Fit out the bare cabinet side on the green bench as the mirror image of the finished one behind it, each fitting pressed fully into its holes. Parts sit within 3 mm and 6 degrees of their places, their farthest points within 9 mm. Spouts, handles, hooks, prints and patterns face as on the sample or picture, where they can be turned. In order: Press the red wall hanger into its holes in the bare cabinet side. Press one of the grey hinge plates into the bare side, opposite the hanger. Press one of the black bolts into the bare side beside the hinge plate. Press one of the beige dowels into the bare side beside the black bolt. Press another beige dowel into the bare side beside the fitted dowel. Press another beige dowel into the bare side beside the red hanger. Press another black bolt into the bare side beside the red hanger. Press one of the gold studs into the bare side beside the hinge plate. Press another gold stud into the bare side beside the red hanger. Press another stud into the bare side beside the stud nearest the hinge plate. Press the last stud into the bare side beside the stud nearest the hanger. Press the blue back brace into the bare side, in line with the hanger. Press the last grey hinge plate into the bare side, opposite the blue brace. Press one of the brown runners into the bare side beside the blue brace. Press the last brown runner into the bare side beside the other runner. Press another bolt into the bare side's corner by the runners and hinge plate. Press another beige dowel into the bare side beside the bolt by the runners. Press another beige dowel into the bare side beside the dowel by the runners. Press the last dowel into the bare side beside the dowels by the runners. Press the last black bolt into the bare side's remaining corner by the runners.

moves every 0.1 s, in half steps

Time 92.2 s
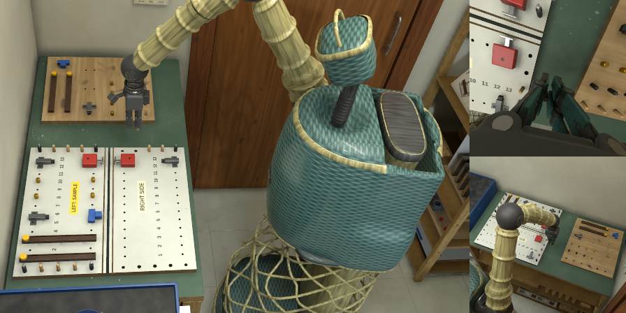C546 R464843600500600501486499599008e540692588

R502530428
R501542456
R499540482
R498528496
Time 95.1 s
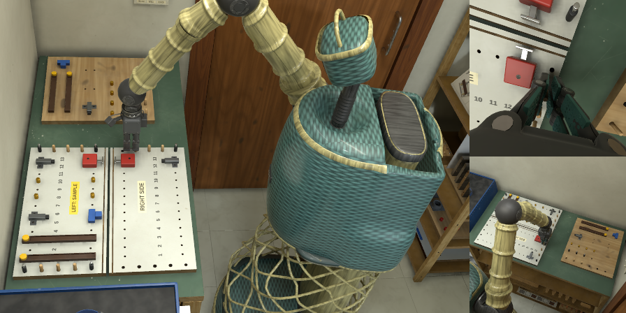C546 R464856589500600500486500599008e531699582

hold
hold
hold
hold
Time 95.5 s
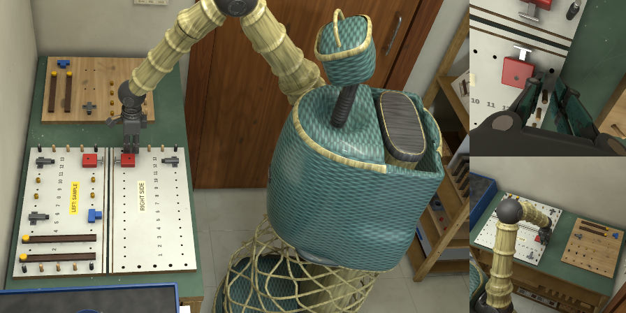C546 R464858589500600500486500599022e531699582

R502494499
R500482500
R500466500
R500462500
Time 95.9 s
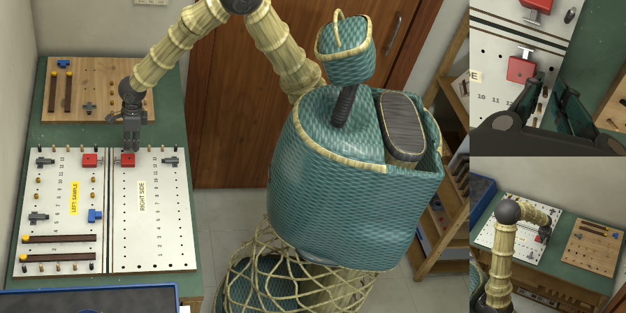C546 R464852589500600500486500599022e534697582

R500470500
R500484500
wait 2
R500500500500500500477
hold
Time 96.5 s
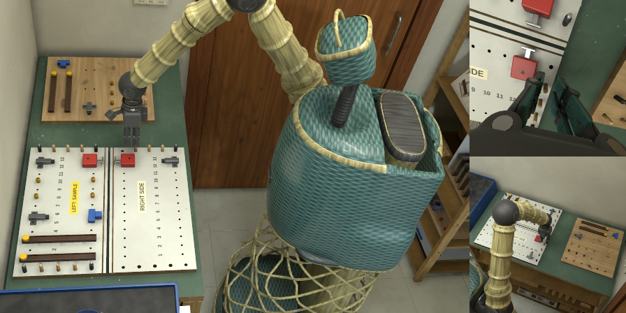C546 R464849589500600500486500599022e536695582

hold
hold
hold
hold
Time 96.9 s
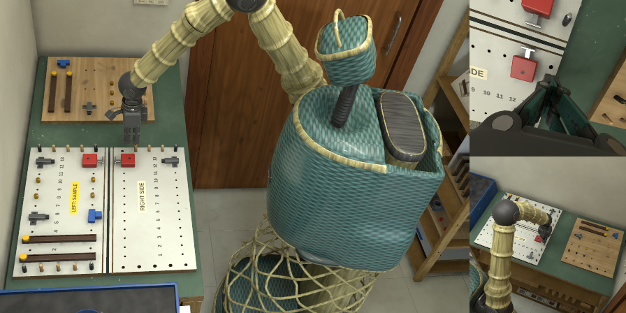C546 R464849589500600500486500599000e536695582

hold
R502508499
R502518499
R499522498
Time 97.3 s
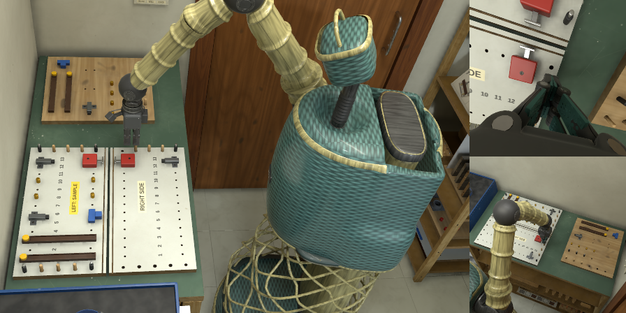C546 R464852589500600500486500599000e535696582

R500522500
R500528500
R500534500
R500534500
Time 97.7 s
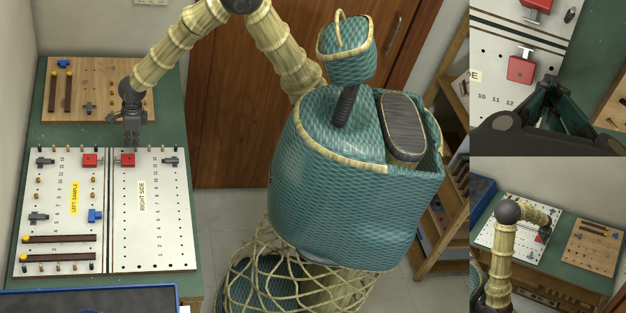C546 R464853589501600500486500599000e533697582

R500530500
hold
hold
R500512500
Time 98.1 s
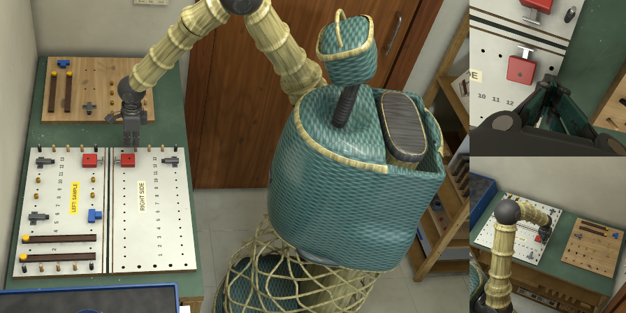C546 R464853589501600500487500599000e533697582

R499494503
R496470518
R493452538501500502530
R487460568
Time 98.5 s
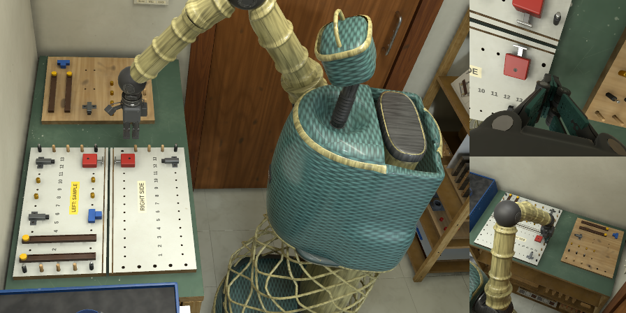C546 R463847595499600500486500599003e537694585

R479482596
R474496607499498498500
R476500611e480510568
R479500607
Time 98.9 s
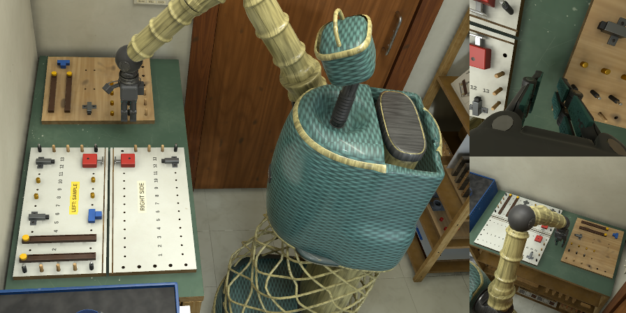C546 R458846619500600499486501599030e534695600

R478498606
R477498608
R478500610
R478500606
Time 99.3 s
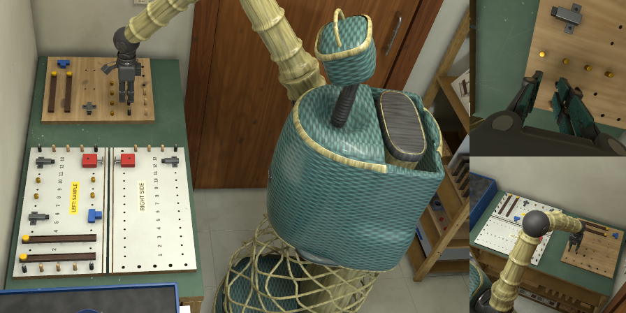C546 R453846642500600499486501599030e531698616

R478500597503498501500
R482502583
R487506564
R492512536
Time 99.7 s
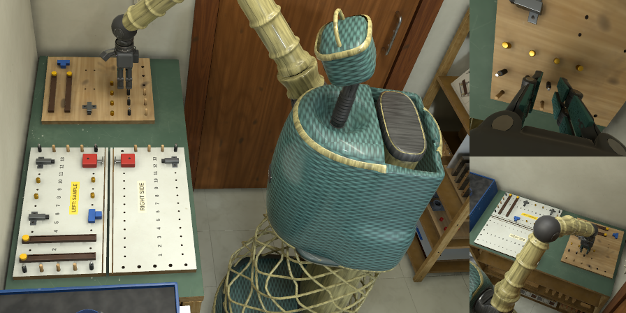C546 R449847659500600500485500599030e528702628

R498516513
R500512500
hold
hold
hold
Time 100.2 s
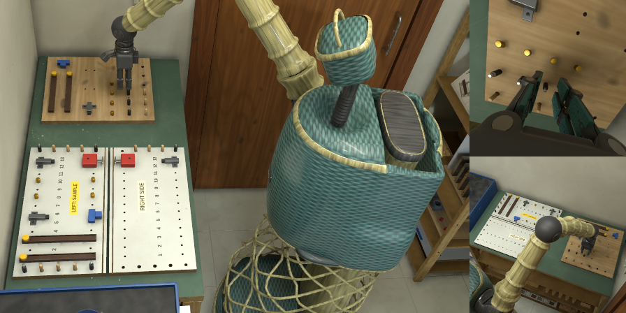C546 R449849660500600500485500599030e527704629

hold
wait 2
R502522499
R502542499
R500542500
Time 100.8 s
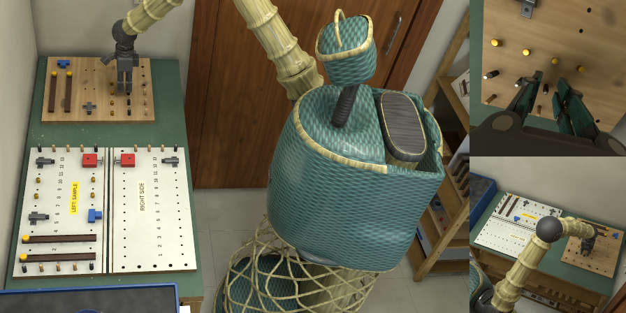C546 R450853660500600500485500599030e525706630

R499528498
R501514497
R501504497
R500502500
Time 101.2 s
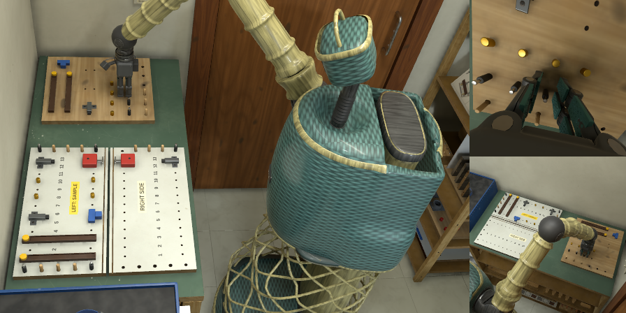C546 R449858659500600500485500599030e523708630

R500502500500500500470
hold
hold
R502498499
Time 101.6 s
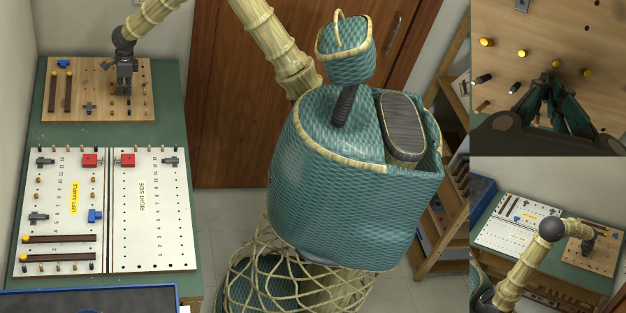C546 R449858660500600500485500599010e522708631

hold
hold
R500486500
R500472500
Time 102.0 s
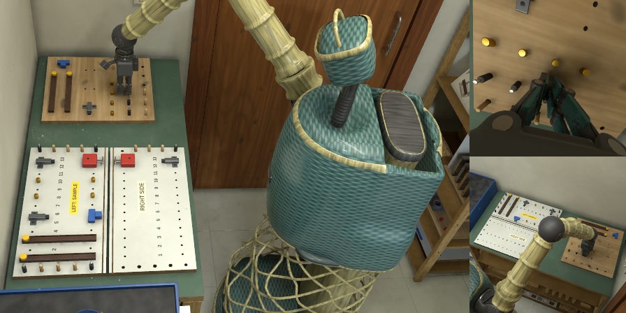C546 R449856660500600500485500599010e523708630

R501454497
R501444490e526472481
R503446460e525468462
R504454425e523468442
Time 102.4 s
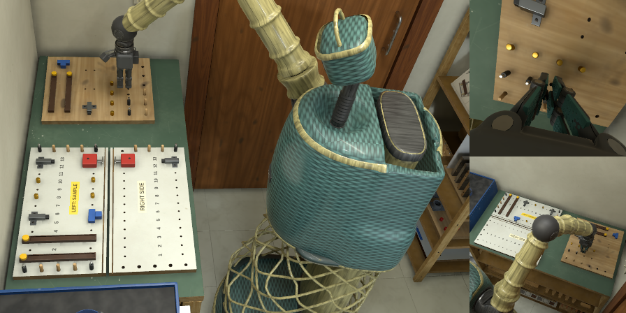C546 R450845654500600500485500599010e529702626

R505474401e514476431
R507490391e507484430
R506500390497502499500e505488434
R506500390
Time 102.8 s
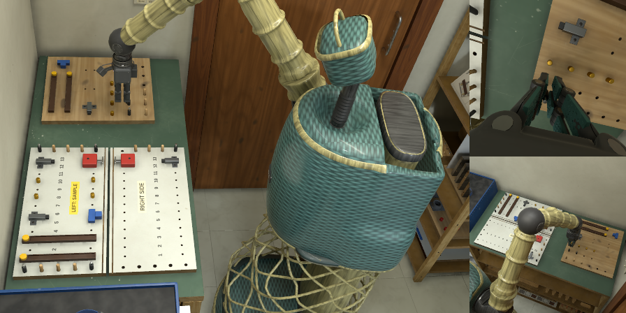C546 R451843630500600500486500599010e531697610

R506498390
R506498390
R505500388
R506502390500502500500
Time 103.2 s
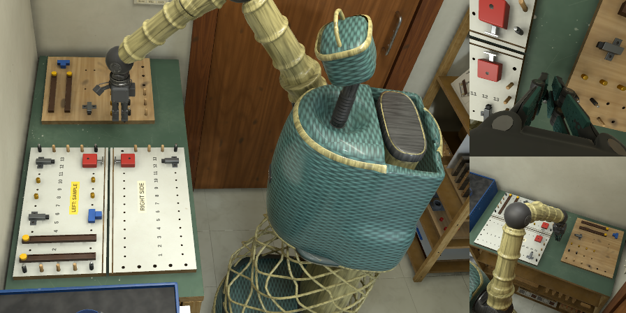C546 R452843606500600500486500599010e533696595

R506508394
R505516406
R504532432
R502546462
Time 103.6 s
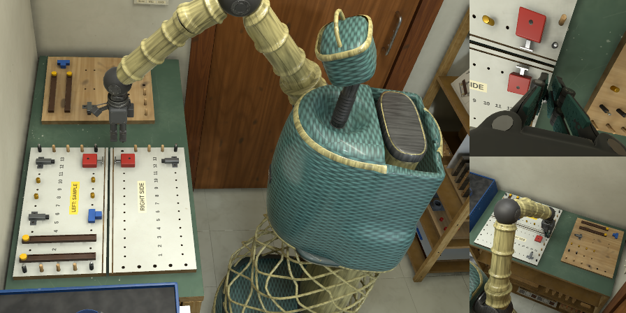C546 R454848588500600501486499599010e532698581

R500542487
R498528496498500501500
R501512497
hold
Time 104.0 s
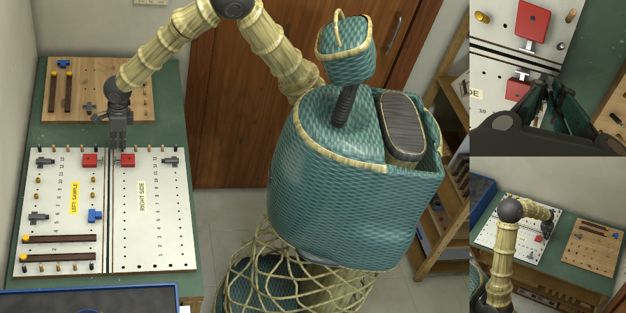C546 R453853587500600500487500599010e528701581

R501498502
hold
hold
hold
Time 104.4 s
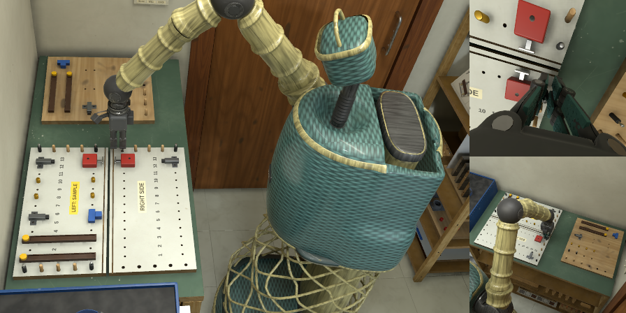C546 R454853587500600500486500599010e529701582

R499500498
hold
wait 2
R500504500
R498508501
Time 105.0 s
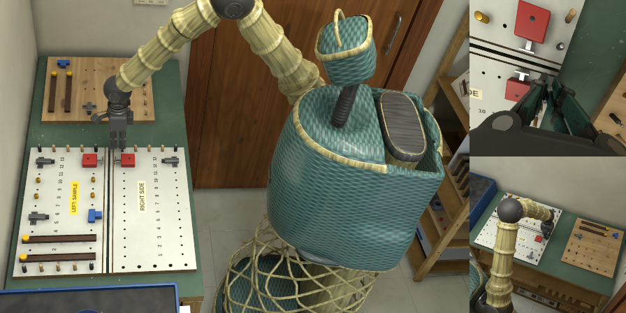C546 R453854587500600500486500599010e528701582

R497510499
R499510498
R502510499
R502510499
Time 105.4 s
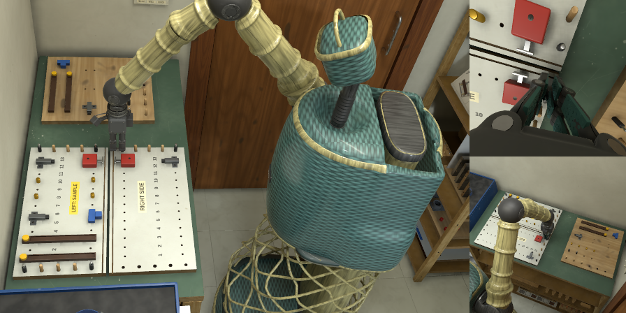C546 R453856587500600500486500599010e527702582

R500506500
hold
R500500500
hold
hold
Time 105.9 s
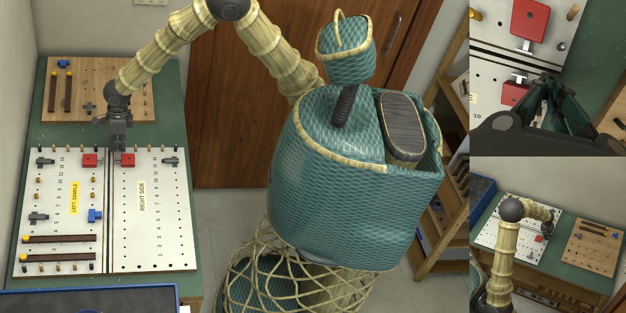C546 R453857587500600500486500599010e526703582

R500506500
R500512500
R500516500e490508494
R500518500e490510494
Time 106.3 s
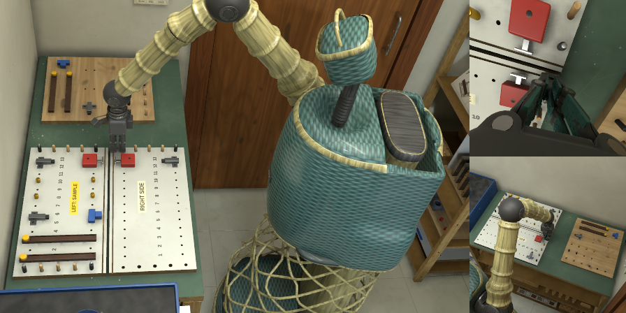C546 R453858587500600500487500599010e525704581

R500524500
R500528500
hold
R500528500
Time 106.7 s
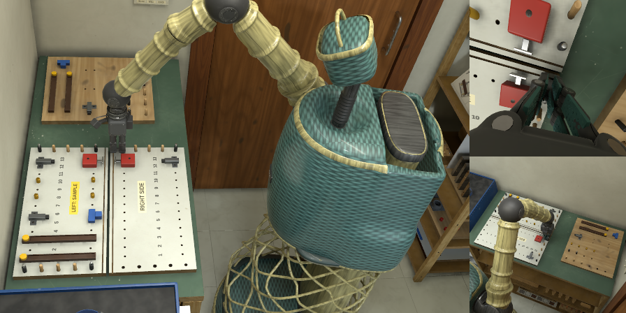C546 R453858587501600500486500599010e525704581

hold
hold
R500512500
R500500500
R500498500
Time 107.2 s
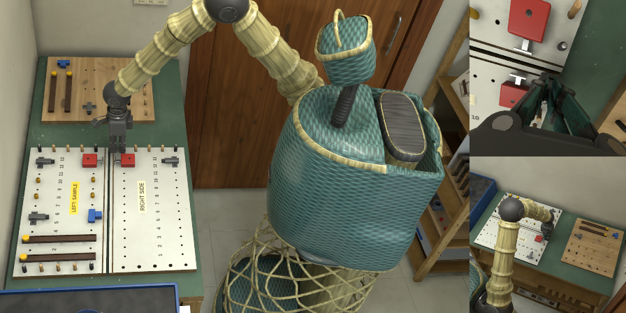C546 R453858587500600500486500599010e525704581

R500496500
hold
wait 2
R500496500500500500513
hold
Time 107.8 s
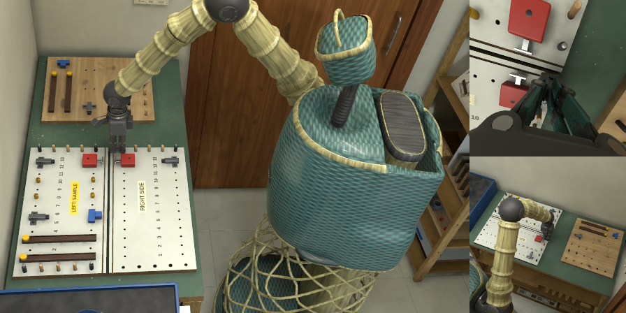C546 R453858587500600500486500599012e525704581

hold
hold
R500484500
R501454502
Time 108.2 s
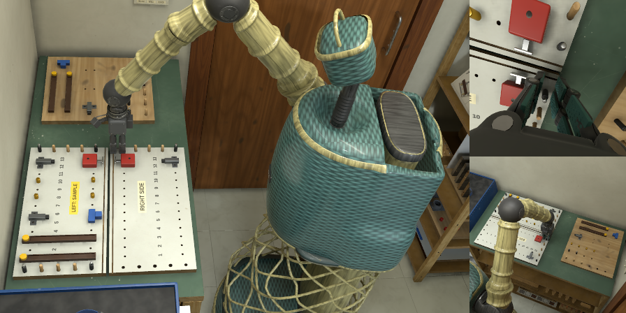C546 R453856587500600500486500599023e526703581

R496440523500500500507
R485448561
R477470592
R475490605
